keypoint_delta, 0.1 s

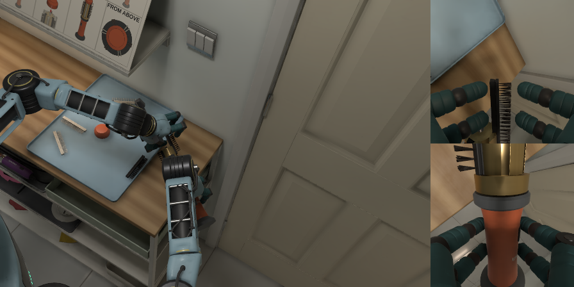R 84 1118 591, 21 96 18, 86 -27 42, 34, tips 18 -25 130, 19 25 130, -19 24 130, -19 -24 131. L 15 1084 778, 47 78 40, 75 -60 29, 28, tips 19 22 109, 19 -22 109, -19 -22 108, -19 22 109. Base. Camera 1213, 11 81 57, 99 -13 0

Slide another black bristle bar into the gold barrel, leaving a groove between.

R500499500512495506487503494t500531485i502454472m502455472r502545472 L490496519496502499503497502t500500500i500500500m500500501r500501501 B500500500
